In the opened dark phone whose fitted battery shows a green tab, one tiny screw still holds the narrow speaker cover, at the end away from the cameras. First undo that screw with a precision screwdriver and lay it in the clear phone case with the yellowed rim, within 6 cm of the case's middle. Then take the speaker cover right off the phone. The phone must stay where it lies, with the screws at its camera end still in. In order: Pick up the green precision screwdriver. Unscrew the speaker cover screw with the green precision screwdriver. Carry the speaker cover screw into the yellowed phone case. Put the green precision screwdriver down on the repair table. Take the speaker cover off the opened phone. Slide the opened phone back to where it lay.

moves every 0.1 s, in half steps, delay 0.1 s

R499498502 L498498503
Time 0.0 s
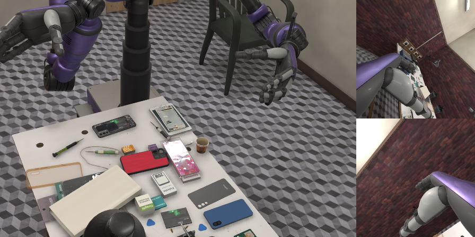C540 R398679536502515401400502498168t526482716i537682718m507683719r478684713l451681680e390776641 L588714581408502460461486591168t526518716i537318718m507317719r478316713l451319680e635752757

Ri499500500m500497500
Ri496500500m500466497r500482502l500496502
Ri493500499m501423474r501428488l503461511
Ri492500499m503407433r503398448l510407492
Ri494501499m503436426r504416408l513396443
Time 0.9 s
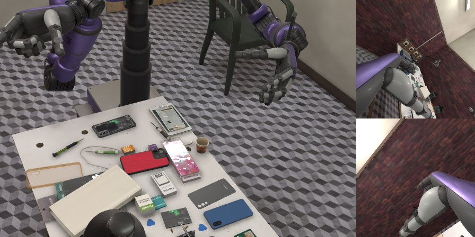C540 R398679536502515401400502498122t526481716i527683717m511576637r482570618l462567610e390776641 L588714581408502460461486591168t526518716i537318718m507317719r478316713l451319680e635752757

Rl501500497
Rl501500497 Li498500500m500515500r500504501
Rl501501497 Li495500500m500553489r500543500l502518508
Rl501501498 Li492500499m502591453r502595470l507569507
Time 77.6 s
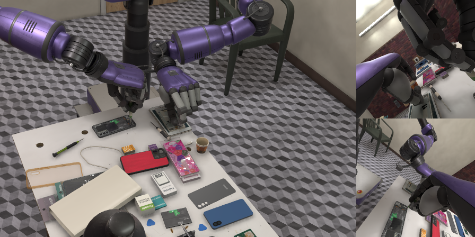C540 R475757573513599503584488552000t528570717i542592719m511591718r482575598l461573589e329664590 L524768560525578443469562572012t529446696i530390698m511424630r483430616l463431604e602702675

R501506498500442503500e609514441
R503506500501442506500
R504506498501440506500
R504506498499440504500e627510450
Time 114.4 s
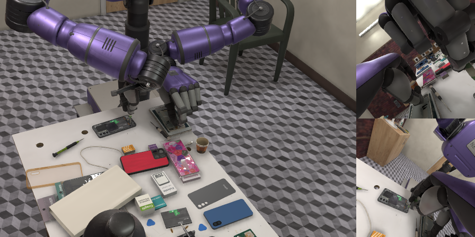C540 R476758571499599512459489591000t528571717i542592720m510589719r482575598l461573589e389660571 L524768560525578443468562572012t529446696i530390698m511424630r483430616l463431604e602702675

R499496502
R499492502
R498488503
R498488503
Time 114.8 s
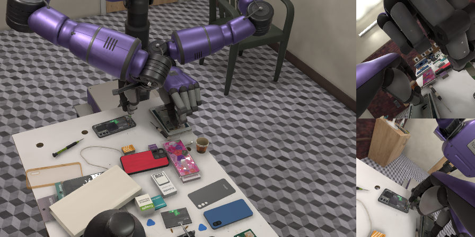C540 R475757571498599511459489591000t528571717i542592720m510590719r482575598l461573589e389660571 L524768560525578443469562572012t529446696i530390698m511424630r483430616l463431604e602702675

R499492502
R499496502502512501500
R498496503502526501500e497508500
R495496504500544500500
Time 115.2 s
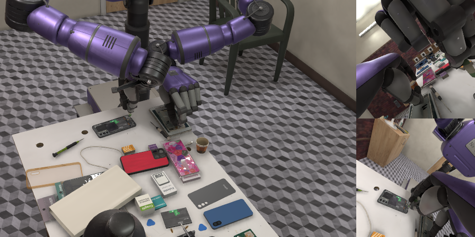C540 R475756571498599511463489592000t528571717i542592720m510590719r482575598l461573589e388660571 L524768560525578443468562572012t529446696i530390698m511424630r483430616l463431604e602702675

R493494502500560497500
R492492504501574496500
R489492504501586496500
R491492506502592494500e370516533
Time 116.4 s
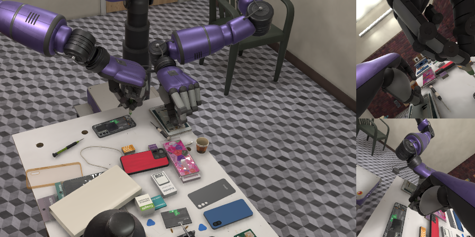C540 R474754573509600501594492532000t528571717i542592720m510589719r482575598l461573589e325657593 L524768560525578443469562572012t529446696i530390698m511424630r483430616l463431604e602702675

R501494506498538496500
R500496507498536496500
R500496507498534499500
R501498508498534499500
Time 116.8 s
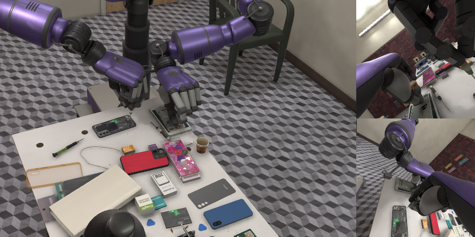C540 R475753573510599498599490502000t528571717i542592720m510590719r482575598l461573589e318655598 L524768560525578443468562572012t529446696i530390698m511424630r483430616l463431604e602702675

R502496507498534499500
R501498508498532499500
R501498506497532500500
R502500507499536502500
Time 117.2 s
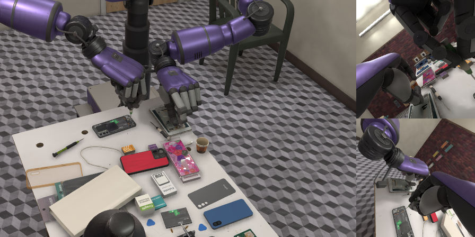C540 R475753574510599495596489475000t528571717i542592720m510590719r482575598l461573589e316656599 L524768560525578443469562572012t529446696i530390698m511424630r483430616l463431604e602702675

R504498505499540502500
R504498505497540500500
R504498505497540500500e550504463
R504500505499544502500
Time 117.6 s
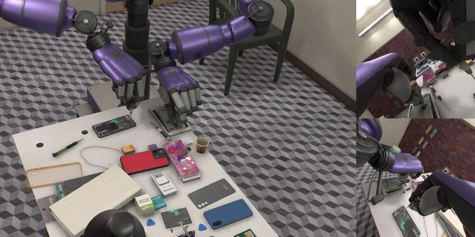C540 R475753574508599492582489443000t528571717i542592720m510590719r482575598l461573589e321659596 L524768560525578443469562572012t529446696i530390698m511424630r483430616l463431604e602702675

R506500505499554504500
R508500503499562504500e622496426
R508500503498564506500e645490423
R508500503500564507500e658496428
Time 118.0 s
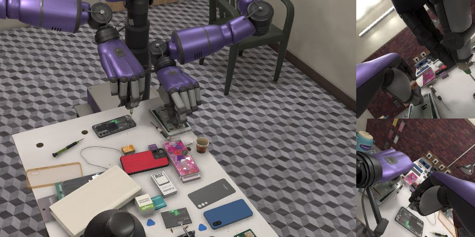C540 R476753574506599490554488417000t528571717i542592720m510590719r482575598l461573589e333659588 L524768560525578443469562572012t529446696i530390698m511424630r483430616l463431604e602702675

R508500503500560507500e653502439
R506500502500546510500
R506498502498530509500
R502500504
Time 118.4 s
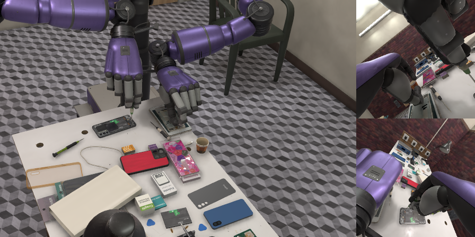C540 R477753574501599489510489401000t528571717i542592720m510590719r482575598l461573589e362660576 L524768560525578443468562572012t529446696i530390698m511424630r483430616l463431604e602702675

hold
hold
R499498502500500503500
hold
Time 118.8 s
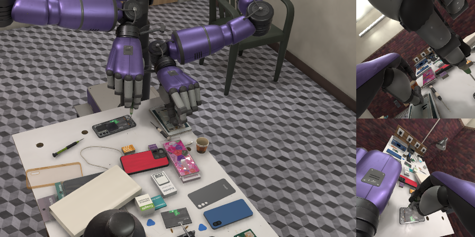C540 R477753574498599489507489401000t528571717i542592720m510590719r482575598l461573589e364660575 L524768560525578443469562572012t529446696i530390698m511424630r483430616l463431604e602702675

hold
R500504503
R500510500
R500514500
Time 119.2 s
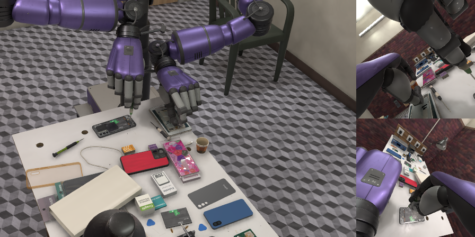C540 R477754574497599489507489401000t528571717i542592720m510590719r482575598l461573589e365660575 L524768560525578443469562572012t529446696i530390698m511424630r483430616l463431604e602702675

R499514502
R499510504
R499506504
R499506502
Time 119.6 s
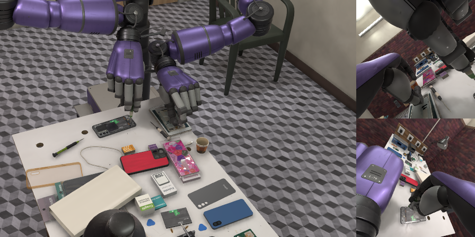C540 R477757574497599489507489401000t528571717i542592720m510590719r482575598l461573589e365662575 L524768560525578443469562572012t529446696i530390698m511424630r483430616l463431604e602702675

R499506502
hold
R499504504
hold
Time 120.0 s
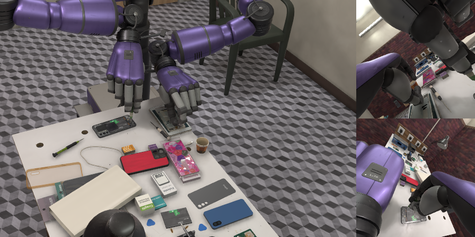C540 R477758574497599489507489401000t528571717i542592720m510589719r482575598l461573589e365663575 L524768560525578443469562572012t529446696i530390698m511424630r483430616l463431604e602702675

hold
R499498502e504496498
R499492502
R499490504
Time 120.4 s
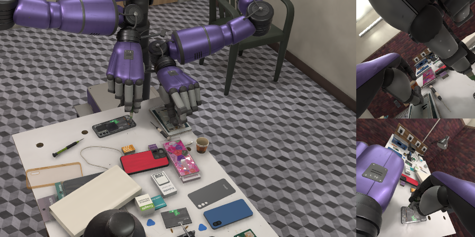C540 R477757573497599489507489401000t528571717i542592720m510590719r482575598l461573589e365661575 L524768560525578443469562572012t529446696i530390698m511424630r483430616l463431604e602702675

R499492504
R500498503
R500504503
R499508502
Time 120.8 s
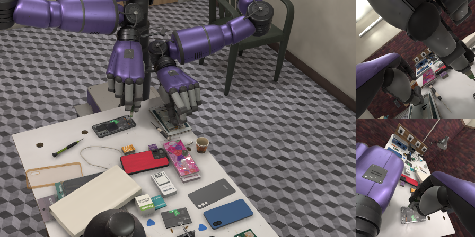C540 R477757574497599489507489401000t528571717i542592720m510590719r482575598l461573589e365661575 L524768560525578443469562572012t529446696i530390698m511424630r483430616l463431604e602702675

R499508502
hold
hold
hold
R498504503500492500500
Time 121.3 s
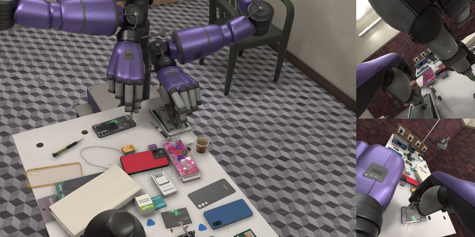C540 R477758574497599489507489401000t528571717i542592720m510589719r482575598l461573589e366662575 L524768560525578443469562572012t529446696i530390698m511424630r483430616l463431604e602702675

R496504505500482500500
R496502505501470498500
R495502504501462498500e423498523
R492502504501452498500
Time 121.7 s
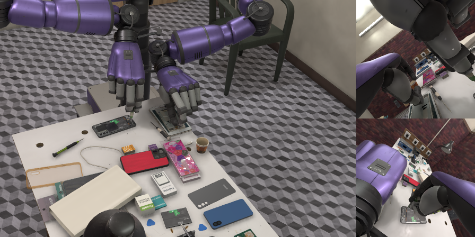C540 R477758574498599488524489404000t528571717i542592720m510589719r482575598l461573589e355661578 L524768560525578443469562572012t529446696i530390698m511424630r483430616l463431604e602702675

R492502504502444497500e389498545
R490502503502440494500e385496554
R489502502502440494500 Le498498499
R489504502502442494500
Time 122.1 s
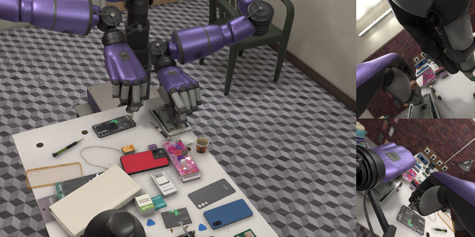C540 R476758574501599489563491423000t528571717i542592720m510589718r482575598l461573589e333658588 L524768560525578443469562572012t529446696i530390698m511424630r483430616l463431604e602702675

R492504501502442494500
R493504500503448492500
R492502497503456492500
R492502497502462494500
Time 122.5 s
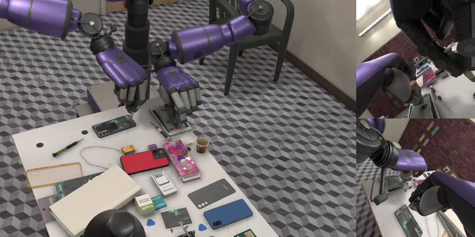C540 R476758575505600491588491453000t528571717i542592720m510589718r482575598l461573589e322657595 L524768560525578443469562572012t529446696i530390698m511424630r483430616l463431604e602702675

R494502498502468494500
R495502496501470496500e513482492
R495504496500472497500
R497502498501472498500
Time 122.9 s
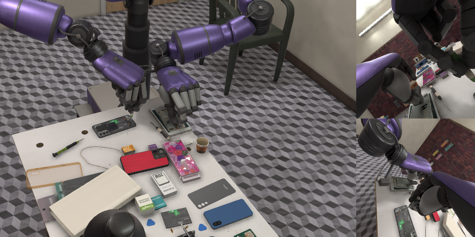C540 R475758574509599494597490480000t528571717i542592720m510589718r482575598l461573589e318654598 L524768560525578443469562572012t529446696i530390698m511424630r483430616l463431604e602701675

R496504499503472500500e524510481
R497502498501470498500e526530479
R497502500501470498500e526534475
R498502499502468501500
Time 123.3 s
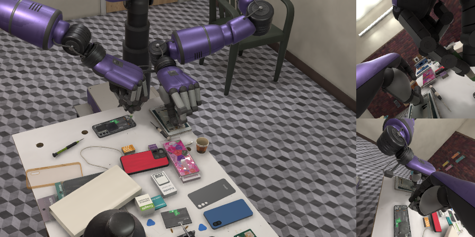C540 R475758574511599496599489503000t528571717i542592720m510589718r482575598l461573589e319655597 L524768560525579443469562572012t529446696i530390698m511424630r483430616l463431604e602702675

R498504499502462501500
R500504497503456500500
R498504499503450500500
R500502497502446501500
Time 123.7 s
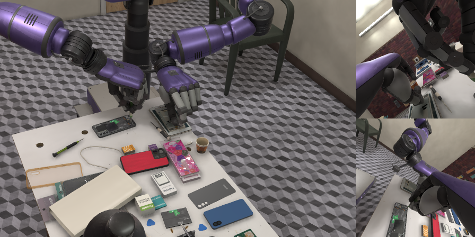C540 R475758573512599500594489533000t528571717i542592720m510589718r482575598l461573589e323660594 L524768560525578443469562572012t529446696i530390698m511424630r483430616l463431604e602702675

R501502498502442501500
R501502498500442503500e609514441
R502502497500442503500
R502502497499442504500e623508445
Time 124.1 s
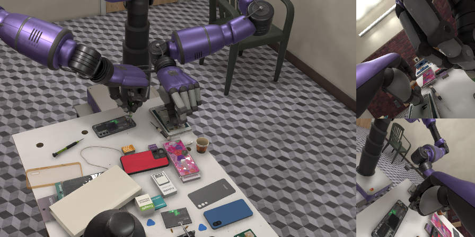C540 R474758573513599505570487570000t528571717i542592720m510589718r482575598l461573589e337664586 L524768560525578443469562572012t529446696i530390698m511424630r483430616l463431604e602702675

R504502498501440506500
R504502498498440506500
R504502501498440506500e631504461
R504502501498440506500
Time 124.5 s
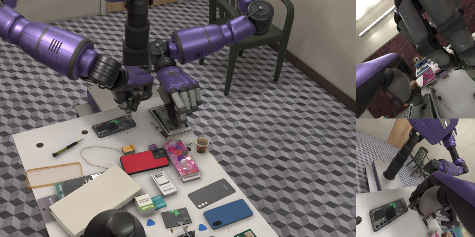C540 R475758572509599511526487596000t528571717i542592720m510589719r482575598l461573589e361665576 L524768560525578443468562572012t529446696i530390698m511424630r483430616l463431604e602702675

R506502499496442505500e628500473
R506502499496442505500e626488479
R504502501496448505500
R504502501496456505500
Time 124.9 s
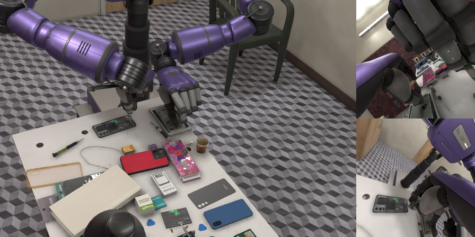C540 R475758572505599513481488597000t528571717i542592720m510589719r482575598l461573589e380662572 L524768560525578443469562572012t529446696i530390698m511424630r483430616l463431604e602702675

R503502500496466505500e582502494
R502502501496476505500
R502502504498488503500
R499502504
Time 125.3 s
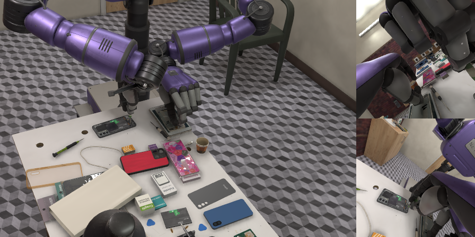C540 R476758571500599513460488591000t528571717i542592720m510589719r482575598l461573589e388661571 L524768560525578443468562572012t529446696i530390698m511424630r483430616l463431604e602701675

R499498502
R499494502
R499490502
R499488502
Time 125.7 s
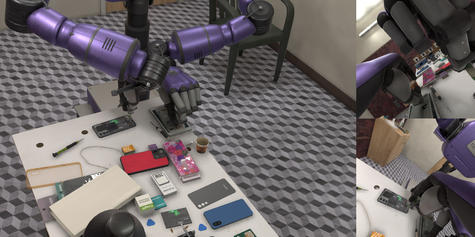C540 R475757571499599512459489591000t528571717i542592720m510589719r482575598l461573589e388661571 L524768560525578443468562572012t529446696i530390698m511424630r483430616l463431604e602702675

R499490502
R500492503
R498494503500512500500
R496496502500528500500e493512500
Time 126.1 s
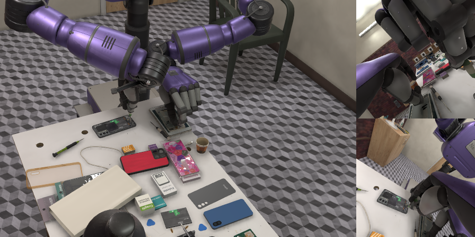C540 R476755571499599512461489591000t528571717i542592720m510589719r482575598l461573589e387660571 L524768560525578443469562572012t529446696i530390698m511424630r483430616l463431604e602701675

R495496504500546500500
R495494504501562498500
R492492504502576497500
R489492504501588496500
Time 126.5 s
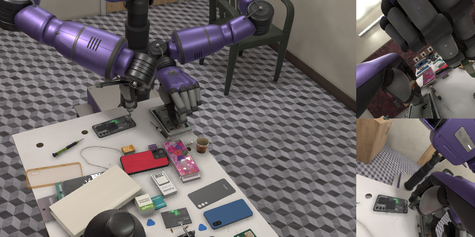C540 R475755572501599511491489599000t528571717i542592720m510589719r482575598l461573589e377661573 L524768560525578443468562572012t529446696i530390698m511424630r483430616l463431604e602702675

R492492507502592494500e368514536
R494492508502592491500e369506545
R495490506502586491500e381506549
R494492508502578491500e403506547
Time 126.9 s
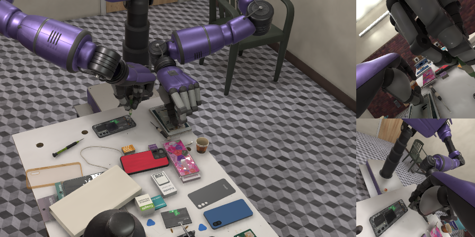C540 R475755573506600506556492582000t528571717i542592720m510589719r482575598l461573589e347660581 L524768560525578443469562572012t529446696i530390698m511424630r483430616l463431604e602702675

R495492506500574493500e417500545
R497492508500562493500e441500536
R498494509500548493500e458504526
R499492504499540494500e475498516
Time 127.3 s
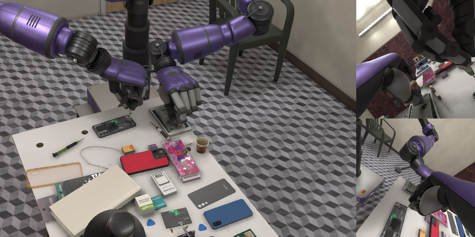C540 R475754573509600501592491539000t528571717i542592720m510589719r482575598l461573589e327658591 L524768561525579444469562572012t529446696i530390698m511424630r483430616l463431604e602702675

R497498508499538494500e484498511
R501494506498538496500e488492509
R500494507500536497500
R501496508498534499500
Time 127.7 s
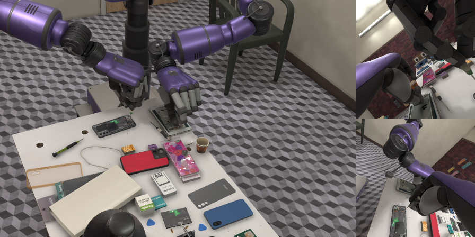C540 R475753573511599498599490508000t528571717i542592720m510589719r482575598l461573589e319656597 L524768560525578443469562572012t529446696i530390698m511424630r483430616l463431604e602702675

R501498508498532499500
R501498506498532499500
R501498506498532499500
R502498507497534500500
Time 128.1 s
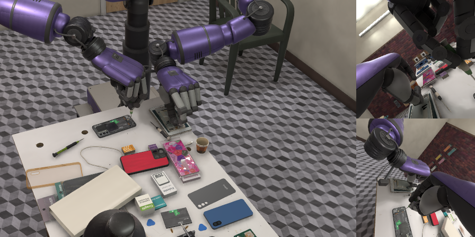C540 R475753574510599495597489478000t528571717i542592720m510589719r482575598l461573589e316657600 L524768560525578443469562572012t529446696i530390698m511424630r483430616l463431604e602702675

R502498507499536502500
R504498508499540502500
R504500505499540502500
R505500504499540502500
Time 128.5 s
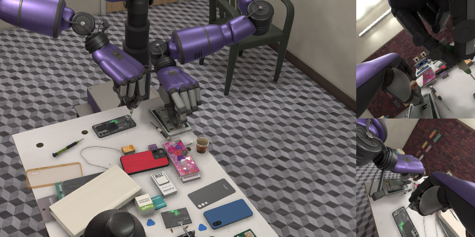C540 R476753574509599493588489453000t528571717i542592720m510589719r482575598l461573589e318658598 L524768560525578443469562572012t529446696i530390698m511424630r483430616l463431604e602702675

R505500504499546502500e573498449
R505500504499556504500
R505500504499562504500
R508498503498564506500
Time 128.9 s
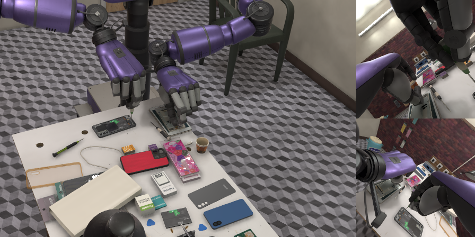C540 R476753574507599490563488423000t528571717i542592720m510589719r482575598l461573589e328660590 L524768560525579443469562572012t529446696i530390698m511424630r483430616l463431604e602703675

R508502503501564508500
R509502502500558510500e653498439
R506502502500544510500e624496458
R502498504500528510500
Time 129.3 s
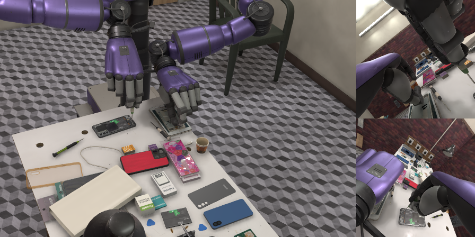C540 R477753574502599489515489402000t528571717i542592720m510589719r482575598l461573589e359660577 L524768560525578443468562572012t529446696i530390698m511424630r483430616l463431604e602701675

R499502504501512508500
hold
R499500502499498504500
hold
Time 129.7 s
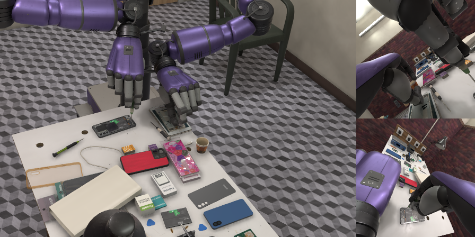C540 R477753574498599489506489401000t528571717i542592720m510589719r482575598l461573589e365660575 L524768560525578443469562572012t529446696i530390698m511424630r483430616l463431604e602701675

R500500503
R500508500
R498514499
R500516500
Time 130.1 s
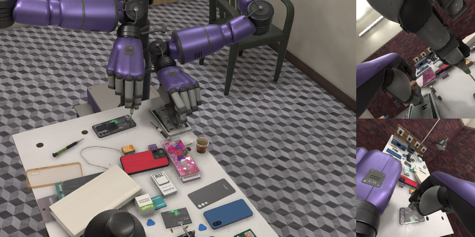C540 R477754573497599489507489401000t528571717i542592720m510589719r482575598l461573589e365661575 L524768560525578443469562572012t529446696i530390698m511424630r483430616l463431604e602701675

R499514502
R499510502
R499504502
R500502503
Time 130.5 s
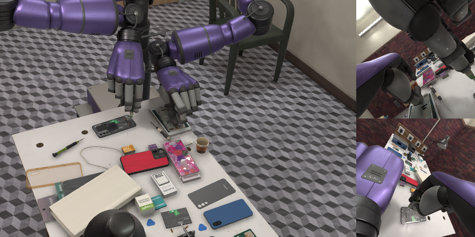C540 R477757573497599489507489401000t528571717i542592720m510589719r482575598l461573589e365663575 L524768560525578443469562572012t529446696i530390698m511424630r483430616l463431604e602701675

R500502503
R499504502
R498504503
hold
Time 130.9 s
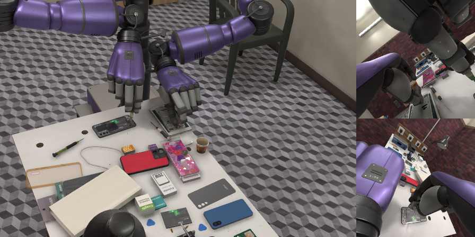C540 R477758573497599489507489401000t528571717i542592720m510589719r482575598l461573589e365663575 L524768560525578443469562572012t529446696i530390698m511424630r483430616l463431604e602701675

hold
R498504503500492500500
R498504503500482500500
R496502505501470498500e446494515
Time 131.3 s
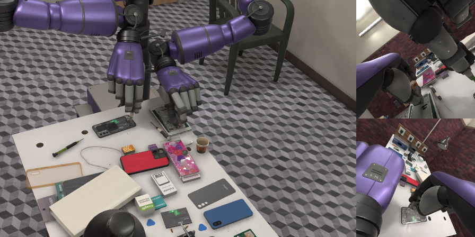C540 R477758573497599488511489401000t528571717i542592720m510589718r482575598l461573589e362663576 L524768560525578443468562572012t529446696i530390698m511424630r483430616l463431604e602701675

R495502504501462498500
R492504504501452498500
R492504504502444497500e389498545
R492502504501440496500e387496551
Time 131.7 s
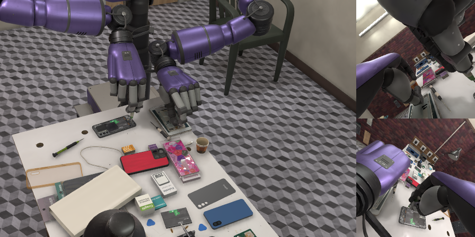C540 R477758573499599488537489408000t528571717i542592720m510589718r482575598l461573589e350661580 L524768560525578443468562572012t529446696i530390698m511424630r483430616l463431604e602702675

R492502504502440494500e398500554
R490504503502440494500e413506553
R489504502502442494500e429500545
R490504500503450492500
